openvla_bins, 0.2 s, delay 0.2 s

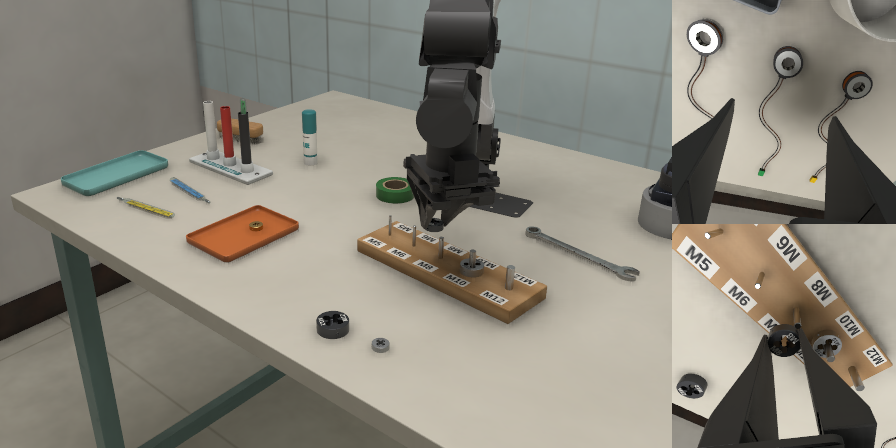R 124 -7 930, 1 90 44, 97 -11 20, 24. L 522 120 579, 4 90 44, 83 22 -52, 75. Camera 491, -2 -89 -45

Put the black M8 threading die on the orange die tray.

96 121 140 130 133 130 66 128 128 128 128 128 128 255
